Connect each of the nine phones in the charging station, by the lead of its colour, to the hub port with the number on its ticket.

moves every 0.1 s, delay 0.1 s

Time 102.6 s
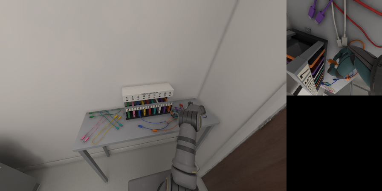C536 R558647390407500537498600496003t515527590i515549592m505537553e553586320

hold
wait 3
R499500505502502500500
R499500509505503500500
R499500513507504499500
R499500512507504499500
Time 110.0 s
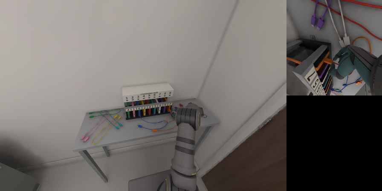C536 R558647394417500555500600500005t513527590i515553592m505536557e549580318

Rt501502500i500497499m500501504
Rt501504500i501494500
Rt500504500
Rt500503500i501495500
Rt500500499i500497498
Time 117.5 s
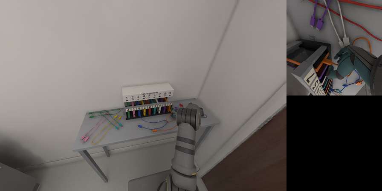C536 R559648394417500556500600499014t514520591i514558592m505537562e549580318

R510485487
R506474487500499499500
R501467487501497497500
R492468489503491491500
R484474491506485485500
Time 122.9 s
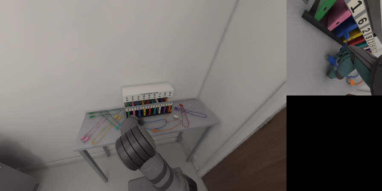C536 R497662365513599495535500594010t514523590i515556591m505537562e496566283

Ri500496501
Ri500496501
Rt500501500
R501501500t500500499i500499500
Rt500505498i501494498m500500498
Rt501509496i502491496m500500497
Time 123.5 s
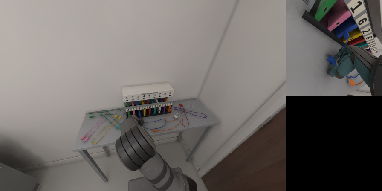C536 R497662365513599495535500594006t515526590i515552591m505537562e496566282

Rt501510496i502490496
R500499500m500500497
R501495500m500500497
R502490500t501510495i501490495
R504483500499501500500t501508497i501493497m500500497
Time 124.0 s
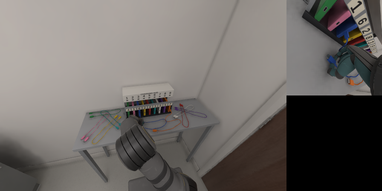C536 R498661365513599495535500594004t515526590i516551591m506537558e498565282

R504480499t500505498i500495498
R505479499i501495498m500500497
R504484499
Rm500500498
hold
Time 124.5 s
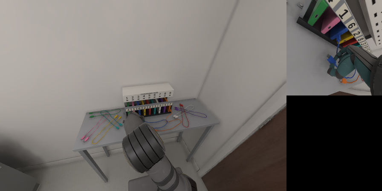C536 R499654365513599494536501593005t515526590i515551592m506537554e503561280

hold
R495496499500498500500m500501499
R488492497500497500500
R475486494500494500500
R464483492500491500500
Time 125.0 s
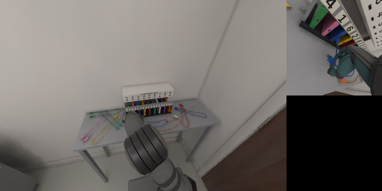C536 R495651364513599494533501594005t515526590i515551592m506538553e503560279

R454483491500487500500
R449485491500485500500
R446489492500484500500
R444492493500483500500
R445497494500482501500
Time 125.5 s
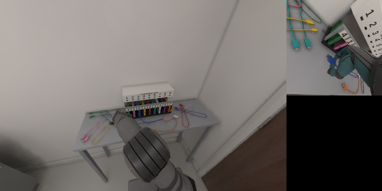C536 R473645360514599498511501599005t514526590i515551592m506538553e502560276

R445499494500481501500
R445501494500481501500
R444501494500481500500
R445500494500482500500
R445500493500483500500
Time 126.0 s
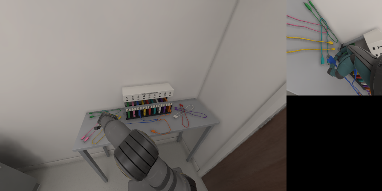C536 R448645357515599502483501598005t514526590i515551592m506538553e496565278

R448499494500484501500
R452500494500485501500
R463500497500488501500t501506498
R474501498500492501500
R487500499t501505498
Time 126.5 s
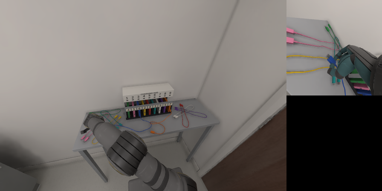C536 R429645355514599505463501593005t515527590i515551592m506538553e490571281

R495499500
hold
hold
hold
hold
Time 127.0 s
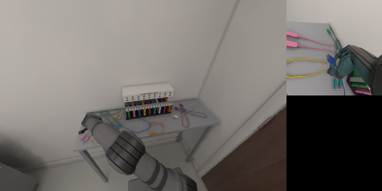C536 R427645355513599505462500593005t515527591i515551592m506538553e490571281

B499496500
B496486500
B493472500
B490459499
B487448499
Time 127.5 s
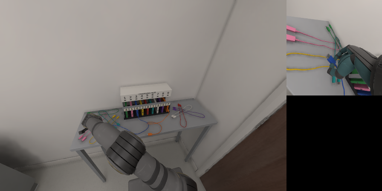C536 R428645355513599505462500593005t515527591i515551592m506538553e491571281

B485440499
B483435500
B483433500
B483435499
B484439499
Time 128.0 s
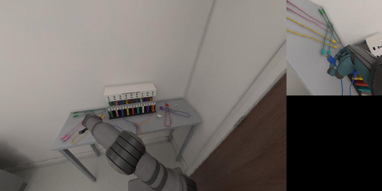C536 R427645355513599505462500593005t515527591i515551592m506538553e489571281

B486446499
B489455500
B492467500
B495481500
hold
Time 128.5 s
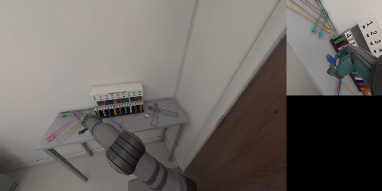C536 R427645355513599505462500593005t515527590i515551592m506538553e489571281

hold
hold
hold
hold
hold
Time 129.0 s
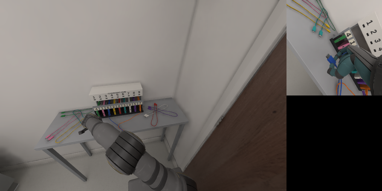C536 R427645355513599505462500593005t515527590i515551592m506538553e490571281

R501508501
R502517501
R503530501
R503535502500499500500
R502532502
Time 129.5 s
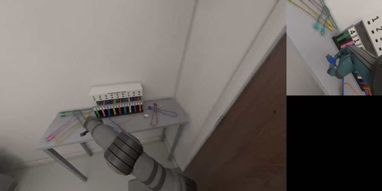C536 R427654355513599505462501592005t515527590i515551592m506538553e487574282

R502524502
R501514501
R501508500
R500503500
hold
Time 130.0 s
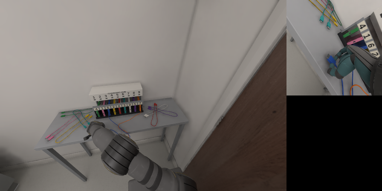C536 R428661355513599505461501592005t515527590i515551592m506538553e485577282

hold
hold
hold
hold
hold
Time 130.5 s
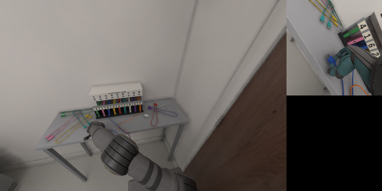C536 R428661355513599505461501592005t515527590i515551592m506538553e485577282

hold
hold
hold
hold
hold
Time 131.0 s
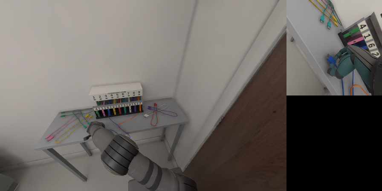C536 R428661355513599505461501592005t515527590i515551592m506538553e485577282

hold
hold
hold
hold
hold
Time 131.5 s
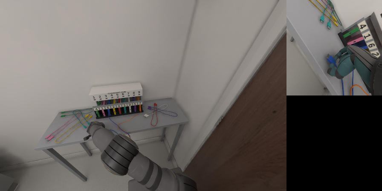C536 R428661355513599505461501592005t515527590i515551592m506538553e485577282

hold
hold
hold
hold
hold
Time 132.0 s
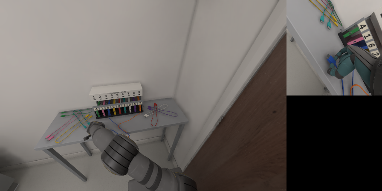C536 R428661355513599505461501592005t515527590i515551592m506538553e485577282

hold
hold
hold
hold
hold
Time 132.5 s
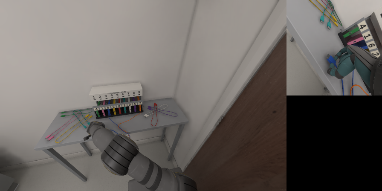C536 R428661355513599505461501592005t515527590i515551592m506538553e485577282

hold
hold
hold
hold
hold
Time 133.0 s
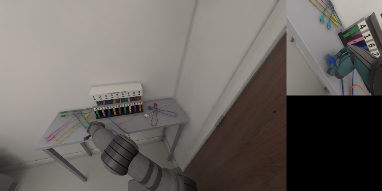C536 R428661355513599505461501592005t515527590i515551592m506538553e485577282

hold
hold
hold
hold
hold
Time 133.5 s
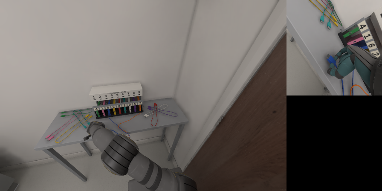C536 R428661355513599505461501592005t515527590i515551592m506538553e485577282

hold
R502492502
R504483503
R508467505
R512455507500501500500
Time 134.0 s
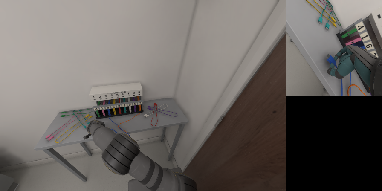C536 R429656356513599505461501592005t515527590i515551592m506538553e487575283

R518447510500502500500t499505498
R523445512500503500500
R527445514500503500500
R529446514500504500500
R530447515500504500500
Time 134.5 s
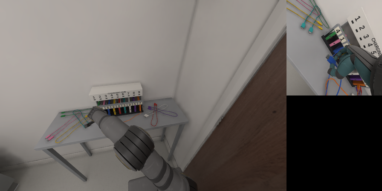C536 R438633361513599505465500594005t514527590i515551592m506538553e498565282

R531448514500504499500
R534451515500503500500
R539456516500503500500
R545462518
R550467518
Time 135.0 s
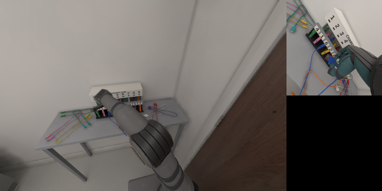C536 R453612367513599504470500595005t514527590i515551592m506538553e509559282

R552470518
R553472518
R554476518
R554483517t501505498i501494497
R554495515
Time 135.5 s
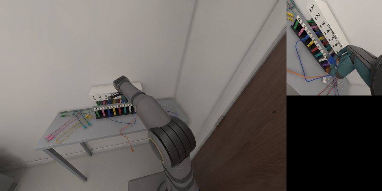C536 R476601375513599504470500595005t514527590i515551592m506538553e519555281

R551505513
R542509510
R530509507
R516505504500500499500
R507503502
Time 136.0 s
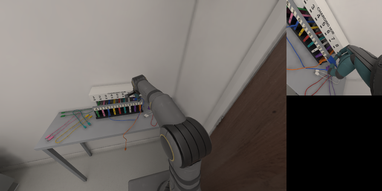C536 R493603379513599504470500595005t514527590i515551592m506538553e524553280

hold
hold
hold
hold
hold
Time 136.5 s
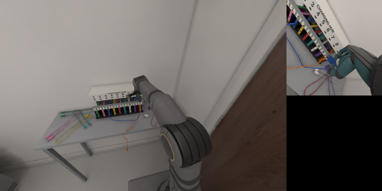C536 R493604379514599504470500595005t514527590i515551592m506538553e524553280

hold
R500500500
R498506496
R494514491
R487526484
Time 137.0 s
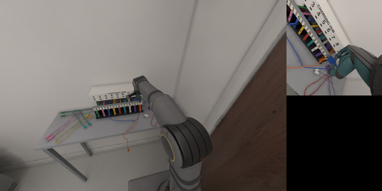C536 R493606378514599504470500595005t514527590i515551592m506538553e525553279

R480534480
R471539480
R463539483
R457538486
R454537487
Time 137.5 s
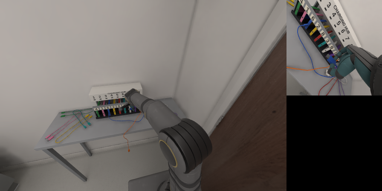C536 R479621370514599504470500595005t514527590i515551592m506538553e521554279

R454536488500499501500
R454535488e467512506
R454536488500497501500
R454536487500496500500
R455536487500495500500
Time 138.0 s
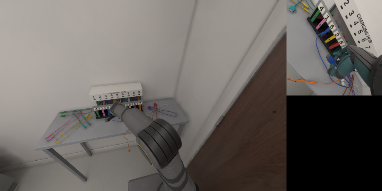C536 R459637364514599505467500594005t514527590i515551592m506538553e507559282

R456536486500495500500
R456537486500496501500
R458537486500497501500
R464534487
R471529490t501506497
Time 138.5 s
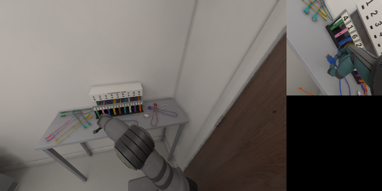C536 R440654358514599505462500592005t514527590i515551592m506538553e493568283

R482521494t501507497i501493496
R490515497t501506497i501494497
R497508499t501505498i501495498
R500506500
hold
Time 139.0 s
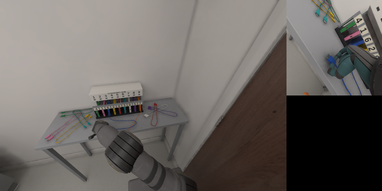C536 R434661356513599505462500592005t515527590i515551592m506538553e488573283

Rt500505498
hold
hold
hold
Rt501504498i501496498
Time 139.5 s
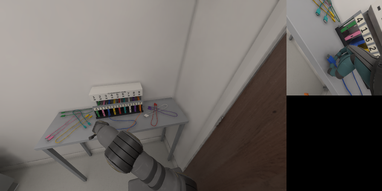C536 R434661356513599505462500592005t515527590i515551592m506538553e488573283

Rt500501499i500499499
Rt500499500i500501500
Rt500498500
Rt500498500i500502500
Rt500497500i500503500
hold
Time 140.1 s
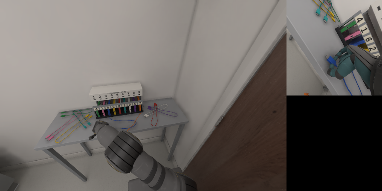C536 R434661356513599505462500592008t515524590i515553592m506538553e488573283

hold
Rt499500500m500499504
Rm500498506
Rt500501500m500499507
Ri499501500m500500505
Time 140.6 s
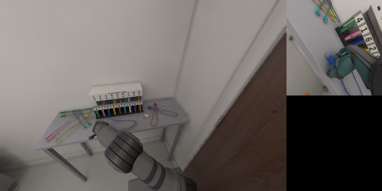C536 R434661356513599505462500592010t514523590i515555592m506536557e488573283

R500498500
R500494500
R501489500
R505484500501503501500m500500501
R511481499502509502500
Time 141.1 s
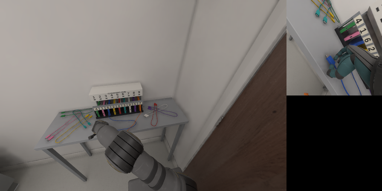C536 R434659356513599505462500592010t514523590i514556592m506537561e489572282

R519482496505518505500m500500501
R527485495507526507500
R533489495509532509500m500500501
R536491497509535510500
R536493499510536510500
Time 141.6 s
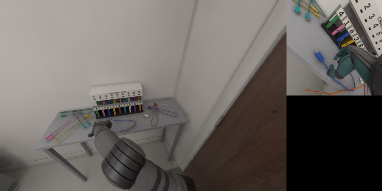C536 R444652355506599511494489599010t514523590i514556592m506537562e489569271

R536494500510536509500
R535495501510536509500
R535496502510536509500
R535496503510536509500
R535497504510536509500
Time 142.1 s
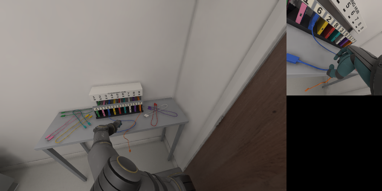C536 R459650355501597524549479585010t514523590i514556592m506536562e486573263

R534497504510536509500
R534498504510536509500
R534497504510536509500
R535497503510536509500
R535497503510536509500
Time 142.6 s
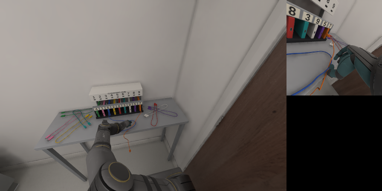C536 R474648357504593538588479542010t514523590i514556592m506537562e482578264

R535498503509536509500
R535497504509535509500
R536497504509535508500
R536496504510535508500
R534497504509534508500
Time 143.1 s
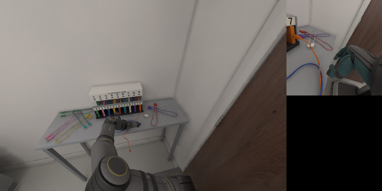C536 R490647359515588546599490487010t514523590i514556592m506537562e479581270

R528497503507528507500
R521498503505520505500
R513499501503511502500
hold
hold
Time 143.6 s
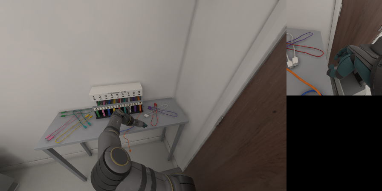C536 R500646359524585547589500454010t514523590i514556592m506537562e479582275

hold
hold
B501504500
B503512500
B506522500
B509531500
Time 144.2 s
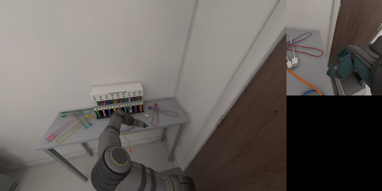C536 R500646359524585547589500454010t514523590i514556592m506537562e479582275

R499500501 B511539500
B513547500
B514554500
B516560499
B518564499
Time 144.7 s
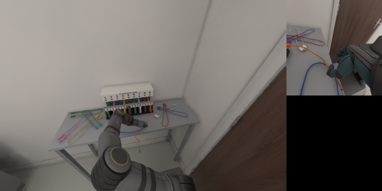C536 R500646360525585547589500454010t514523590i514556592m506537562e479582275

B519568499
B520572500
B520574500
B521574500
B520573499
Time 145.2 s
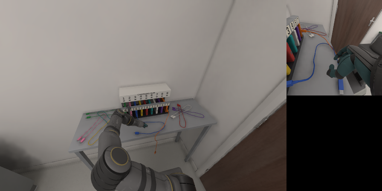C536 R500646360525585547589500454010t514523590i514556592m506537562e479582275

B520571499
B518568500
B518564500
B516559500
B515552499
